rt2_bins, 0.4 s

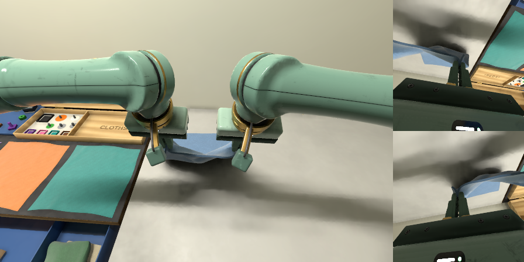R 471 -39 1008, 33 3 -94, -7 100 0, 4. L 459 128 1006, 32 2 -95, -6 100 0, 4. Base. Head 9 43. Camera 168 13 1330, 72 11 -68, 15 -99 0

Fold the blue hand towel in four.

0 125 127 130 128 128 128 249 125 126 130 127 129 128 247 128 128 128 128 128
